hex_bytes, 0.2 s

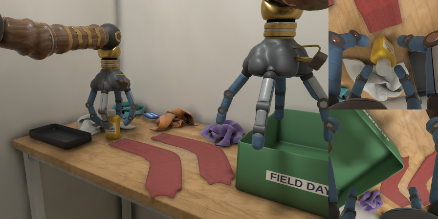R 227 177 562, 0 100 0, -85 0 52, 195, tips 0 -110 179, 109 0 179, 0 109 179, -109 0 179. L -182 271 920, -1 100 0, -16 0 -99, 79, tips 0 49 179, 49 0 179, 0 -50 179, -49 0 179. Base. Camera 339, 0 25 97, 100 0 0

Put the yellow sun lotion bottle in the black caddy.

8008008008008008000008008008008008008008008008008008008008057F9887800800800976800800800800800800800800800800800800800800800
